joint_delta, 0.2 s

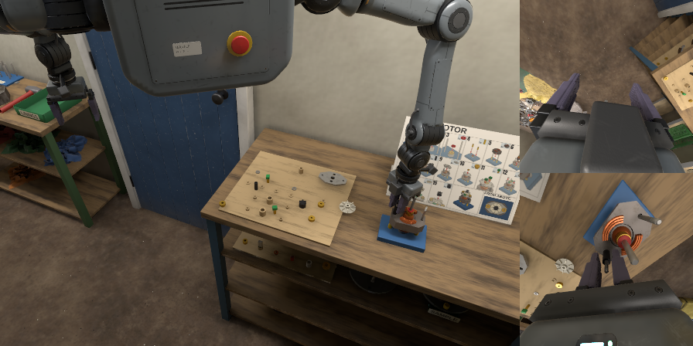R joints 3 78 -107 86 14 -9 -14, -35 -550 125, 0 0 -100, -96 -27 0, 23. L joints 77 80 -100 124 -71 -15 131, 318 388 385, 0 0 -100, 0 -100 0, 94. Torso joints 767. Base. Camera -754 51 995, 74 -16 -66, -22 -98 -1

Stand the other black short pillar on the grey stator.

R501531501538500494489500 B500500500
